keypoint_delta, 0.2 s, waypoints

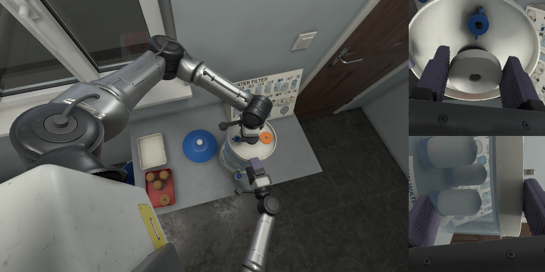R 208 763 158, -24 17 96, -4 -98 17, 94. L 163 655 271, -1 100 0, 1 0 100, 57. Base. Head 60 69. Camera 1819, 0 93 36, 100 0 0

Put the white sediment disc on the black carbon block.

R499503498502503498500504502 L530507501499500495505500505 B500500500 E499500
